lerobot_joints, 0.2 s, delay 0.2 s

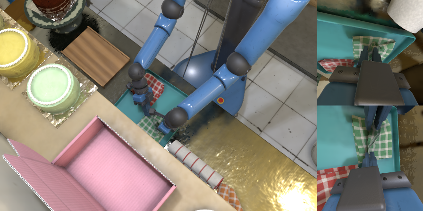R joints -12 16 67 32 -59 -105, 593 -6 853, 33 53 -78, 87 14 46, 3. L joints -7 22 66 16 -76 103, 600 90 858, 18 -29 -94, 98 16 14, 16. Torso joints 776. Base. Camera 794 347 2078, -20 -26 -94, -69 73 -5
{"right_j1.pos": -11.9, "right_j2.pos": 16.4, "right_j3.pos": 67.0, "right_j4.pos": 31.6, "right_j5.pos": -58.8, "right_j6.pos": -105.2, "right_grip.pos": 3, "left_j1.pos": -7.2, "left_j2.pos": 21.6, "left_j3.pos": 66.4, "left_j4.pos": 15.9, "left_j5.pos": -75.7, "left_j6.pos": 103.2, "left_grip.pos": 17, "t1.pos": 775.6, "forward.pos": 0.0, "left.pos": 0.0, "turn_left.pos": 0.0}

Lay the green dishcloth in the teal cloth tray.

{"right_j1.pos": -11.8, "right_j2.pos": 16.3, "right_j3.pos": 67.2, "right_j4.pos": 31.6, "right_j5.pos": -59.0, "right_j6.pos": -105.2, "right_grip.pos": 21, "left_j1.pos": -7.7, "left_j2.pos": 19.2, "left_j3.pos": 72.0, "left_j4.pos": 15.6, "left_j5.pos": -78.5, "left_j6.pos": 104.5, "left_grip.pos": 17, "t1.pos": 775.6, "forward.pos": 0.0, "left.pos": 0.1, "turn_left.pos": 0.0}
